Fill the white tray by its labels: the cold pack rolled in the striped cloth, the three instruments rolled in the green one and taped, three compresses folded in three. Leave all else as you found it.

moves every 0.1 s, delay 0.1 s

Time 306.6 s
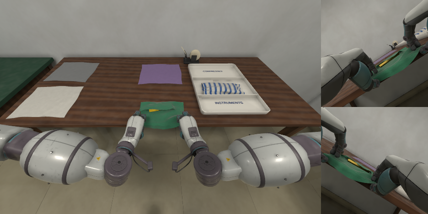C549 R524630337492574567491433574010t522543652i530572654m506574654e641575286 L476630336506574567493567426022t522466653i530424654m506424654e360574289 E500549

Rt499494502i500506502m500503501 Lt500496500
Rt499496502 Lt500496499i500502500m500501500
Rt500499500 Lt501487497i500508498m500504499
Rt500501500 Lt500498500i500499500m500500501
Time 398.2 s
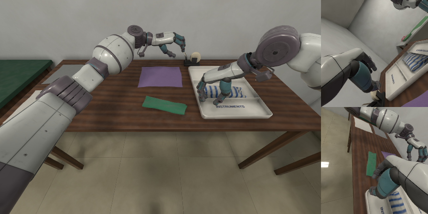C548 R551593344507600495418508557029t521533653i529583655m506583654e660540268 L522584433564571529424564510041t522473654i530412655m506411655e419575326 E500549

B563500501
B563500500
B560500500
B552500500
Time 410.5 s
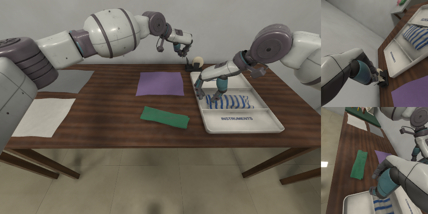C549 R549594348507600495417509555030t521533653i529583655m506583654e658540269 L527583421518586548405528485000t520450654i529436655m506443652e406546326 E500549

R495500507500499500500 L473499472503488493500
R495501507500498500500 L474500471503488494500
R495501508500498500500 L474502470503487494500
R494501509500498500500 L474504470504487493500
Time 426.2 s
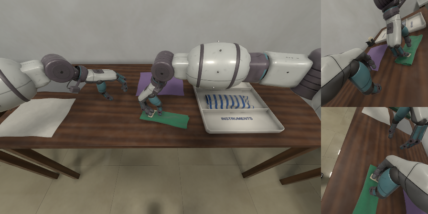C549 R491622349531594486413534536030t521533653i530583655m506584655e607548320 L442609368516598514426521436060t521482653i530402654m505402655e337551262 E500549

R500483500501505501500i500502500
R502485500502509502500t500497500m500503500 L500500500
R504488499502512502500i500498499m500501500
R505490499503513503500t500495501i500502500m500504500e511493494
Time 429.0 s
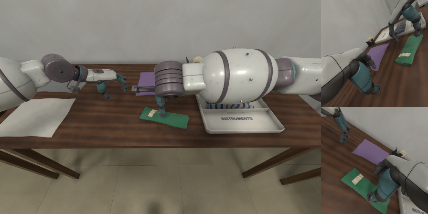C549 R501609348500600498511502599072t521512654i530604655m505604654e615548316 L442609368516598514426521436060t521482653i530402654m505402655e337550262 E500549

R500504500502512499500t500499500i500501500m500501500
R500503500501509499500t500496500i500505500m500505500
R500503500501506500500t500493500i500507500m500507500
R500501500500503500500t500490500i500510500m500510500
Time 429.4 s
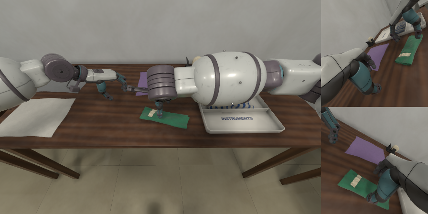C549 R501610348500600500526500596078t521509654i530608655m505608654e610550318 L442609368516598514426521436060t521482653i530402654m505402655e337550262 E500549

Rt500489500i500510500m500511500
Rt500490500i500510500m500510500
Ri500506500
hold
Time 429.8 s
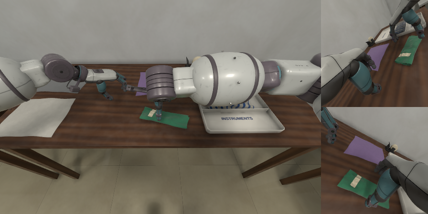C549 R501611348500600500528500596105t521495654i530621655m505621655e609551319 L442609368516598514426521436060t521482653i530402654m505402655e337550262 E500549

R500501500
R500503500
R500506499i500499500m500499500
R500510499t500502500e498502500
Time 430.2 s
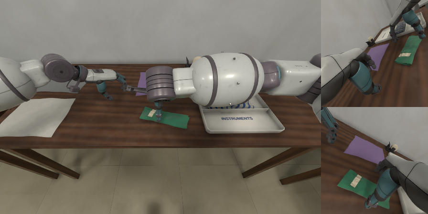C549 R501611348500600500528500596108t521494654i530622655m505622654e609551319 L442609368516598514426521436060t521482653i530402654m505402655e337550262 E500549

R500514499t500507501i500495501m500497500
R500516500t500501500i500499500m500498500
R500518499t500502500i500498500
R500518499t500509501i500494501m500496500
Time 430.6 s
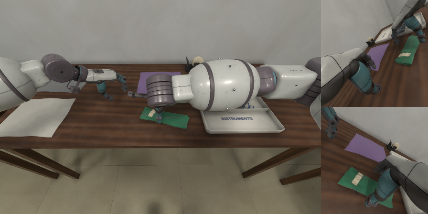C549 R502616348500600500528500596101t521498654i530619655m505620654e609553319 L442609368516598514426521436060t521482653i530402654m505402655e337550262 E500549

R500518500t500500499i500499499m500497500
R500516500t500499499i500501499m501500500e499507499
R500515500t500501500i500499500m500498500e498504500
R500512500t500499500i500499500
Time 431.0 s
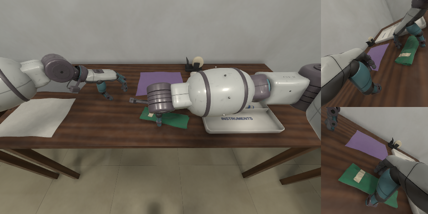C549 R501624347500600500528500596098t521499653i530618655m506618654e608558318 L442609368516598514426521436060t521482653i530402654m505402655e337550262 E500549

R500509500t500501500m500499500
Rt500509500i500494500m500498500
R500501500t501519501i499488501m500495500
Rt501522500i499486501m500492500
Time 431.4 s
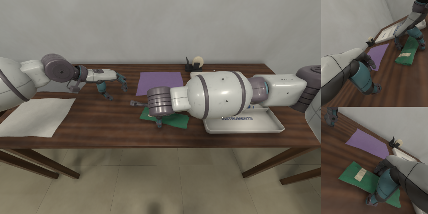C549 R502627348500600500528500596089t521505654i530613655m506616654e608559318 L442609368516598514426521436060t521482653i530402654m505402655e337550262 E500549

Rt500492499i500505499m500501500
Rt499483498i501510498m500504500
Rt499478498i501513498m500505500
R500501500t500496499i500501499m500499500
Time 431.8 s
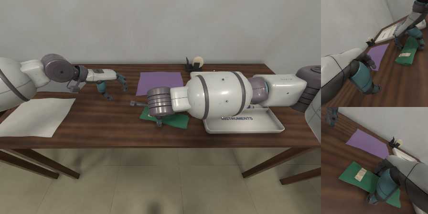C549 R501627347500600500528500596085t522507654i530612655m506613654e608559318 L442609368516598514426521436060t521482653i530402654m505402655e337550262 E500549

Rt500505500i500496500
R500501501t501512501i500492501m500497500
Rt500513501i500492501m500495500
Rt500499500i500500501m500498500
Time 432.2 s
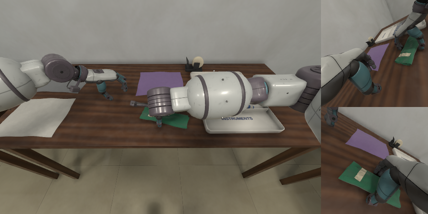C549 R502627348500600500528500596084t522507653i530610654m506613654e608559318 L442609368516598514426521436060t521482653i530402654m505402655e337550262 E500549

Rt500498500i500499500m500499501
Rt500498500i500499500m500497501
R501501501t500502500i500498500m500499500
Rt500506500i500497500m500498500
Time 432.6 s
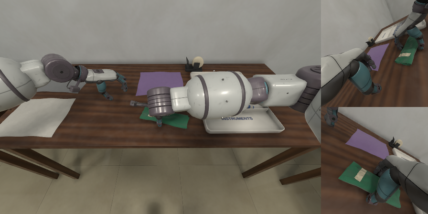C549 R501627348500600500528500596081t521507654i530608655m506611655e608559318 L442609368516598514426521436060t521482653i530402654m505402655e337550262 E500549

Rt500510500i500495500m500497500
Rt500509500i500495500m500496500
Rt500498500i500500499m500499501
R500501500t500497500i500499500m500496500
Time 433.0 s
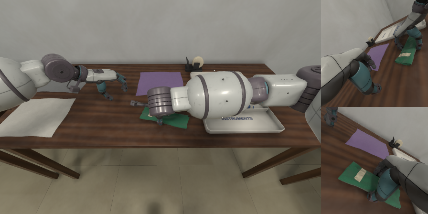C549 R502627348500600500528500596069t522516654i530603655m506608654e608559318 L442609368516598514426521436060t521482653i530402654m505402655e337550262 E500549

R500501501t500499500m500499500
Rt500505499i500496500m500498500
R500501501t500509499i500494500m500498500
Rt500510499i500494500m500497500
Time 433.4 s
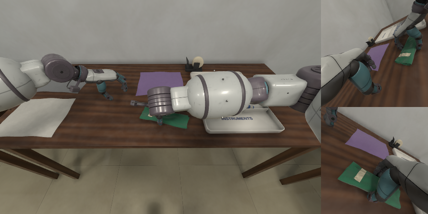C549 R502627348500600500528500596068t522516653i530602654m506607654e608559318 L442609368516598514426521436060t521482653i530402654m505402655e337550262 E500549

R500501501t500508500i500494500m500496500
Rt500507500i500494500m500495500
R501501501t500506500i500494500m500495500
Rt500506499i500494499m500495499
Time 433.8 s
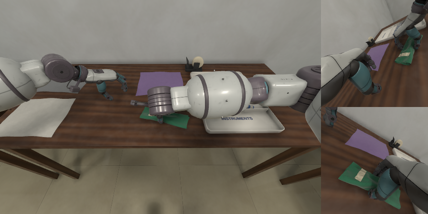C549 R502627348500600500528500596053t522525653i530596655m506602654e608559318 L442609368516598514426521436060t521482653i530402654m505402655e337550262 E500549

Rt500506499i500494499m500495500
R500501500i500494499m500496500
Rt500506499m500497500
Ri500494500m500497500
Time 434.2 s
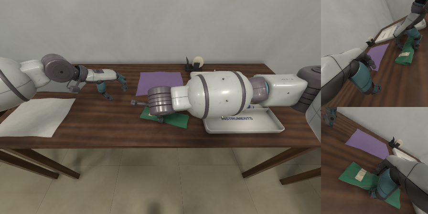C549 R502627349500600500528500596048t521527653i530593654m506597654e609559318 L442609368516598514426521436060t521482653i530402654m505402655e337550262 E500549

hold
hold
Rt501507499i500493499m500497499
hold
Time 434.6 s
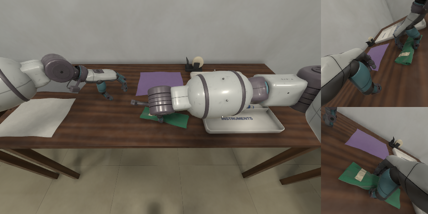C549 R502627349500600500528500596047t521527652i530593655m506596654e609559318 L442609368516598514426521436060t521482653i530402654m505402655e337550262 E500549

hold
Rm500498500
hold
hold
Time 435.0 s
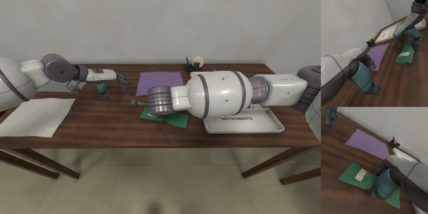C549 R502627349500600500528500596046t521528652i530592654m506595654e609559318 L442609368516598514426521436060t521482653i530402654m505402655e337550262 E500549

Rm500498500
hold
Rt501507499
hold
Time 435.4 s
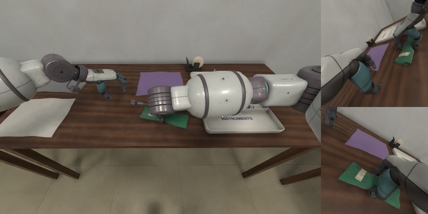C549 R502627349500600500528500596045t521528652i530592654m506595654e609559318 L442609368516598514426521436060t521482653i530402654m505402655e337550262 E500549

hold
hold
hold
hold
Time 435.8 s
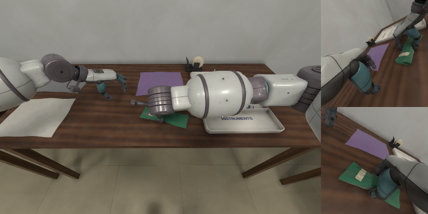C549 R502627349500600500528500596045t521528652i530592654m506594654e609559318 L442609368516598514426521436060t521482653i530402654m505402655e337550262 E500549

hold
Ri499493499
hold
hold
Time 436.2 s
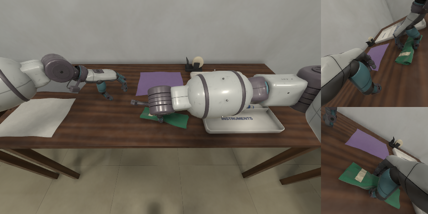C549 R502627349500600500528500596045t521528652i530592654m506594654e609559318 L442609368516598514426521436060t521482653i530402654m505402655e337550262 E500549

hold
hold
hold
hold
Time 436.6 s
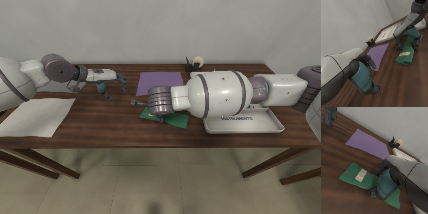C549 R502627349500600500528500596045t521528652i530592654m506594654e609559318 L442609368516598514426521436060t521482653i530402654m505402655e337550262 E500549

hold
hold
hold
hold
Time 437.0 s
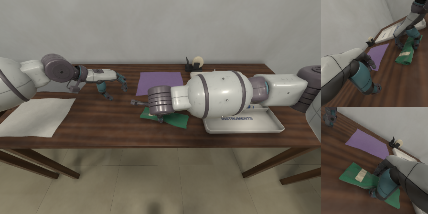C549 R502627349500600500528500596045t521528652i530592654m506594654e609559318 L442609368516598514426521436060t521482653i530402654m505402655e337550262 E500549

hold
hold
Rt501507499m500498499
hold
